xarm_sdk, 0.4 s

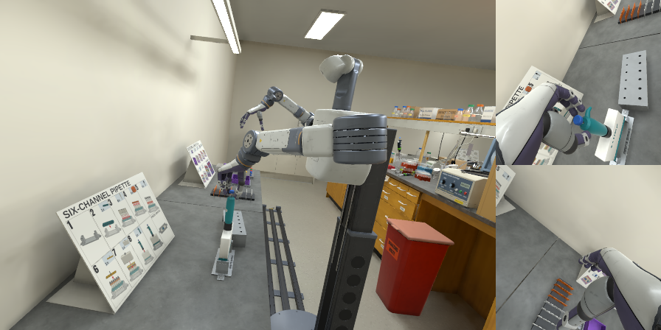R 376 -409 462, 0 0 -100, 100 0 0, 96, tips 15 -12 123, 21 106 124, 4 106 125, -13 107 122, -28 104 102. L 442 187 272, 0 -2 -100, -70 72 -1, 33, tips 15 -23 124, 24 -71 126, 6 -71 125, -9 -40 66, -22 -39 59. Base. Camera 434 1026 565, -4 -98 -22, -99 2 12
right.set_servo_cartesian([375.9, -409.3, 462.2, 180.0, 0.0, 90.0])
right.set_gripper_position(850)
right.move_thumb(14.9, -12.0, 123.1)
right.move_index(21.1, 105.6, 124.2)
right.move_middle(3.9, 106.3, 125.3)
right.move_ring(-12.6, 106.7, 121.6)
right.move_little(-28.2, 104.4, 102.2)
left.set_servo_cartesian([442.1, 187.1, 272.1, -179.4, -0.9, -135.8])
left.set_gripper_position(293)
left.move_thumb(15.0, -22.6, 124.2)
left.move_index(24.3, -70.7, 125.5)
left.move_middle(5.8, -70.9, 124.9)
left.move_ring(-9.5, -39.8, 65.5)
left.move_little(-21.7, -39.1, 59.1)
base.move(0.0, 0.0, 0.0)

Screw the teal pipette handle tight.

right.set_servo_cartesian([375.9, -408.9, 462.1, 180.0, 0.0, 90.0])
left.set_servo_cartesian([442.5, 187.3, 258.0, -179.0, -0.6, -96.1])
left.set_gripper_position(271)
left.move_thumb(15.1, -25.1, 124.2)
left.move_index(23.7, -67.7, 125.5)
left.move_middle(6.3, -68.9, 124.9)
left.move_ring(-9.5, -39.8, 65.4)
left.move_little(-21.4, -39.1, 58.6)
